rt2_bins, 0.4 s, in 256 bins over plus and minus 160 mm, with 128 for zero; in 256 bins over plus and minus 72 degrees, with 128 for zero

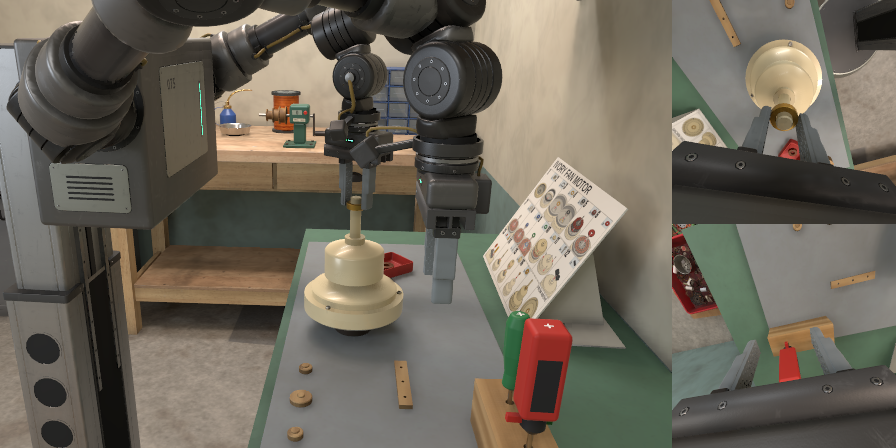R 529 -376 288, 0 0 -100, -4 100 0, 64. L 424 1 263, 0 0 -100, -84 54 0, 33. Base. Camera 463 -956 539, -7 95 -32, 100 8 2

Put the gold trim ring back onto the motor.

0 128 128 128 128 128 128 106 128 128 94 128 128 128 202 128 128 128
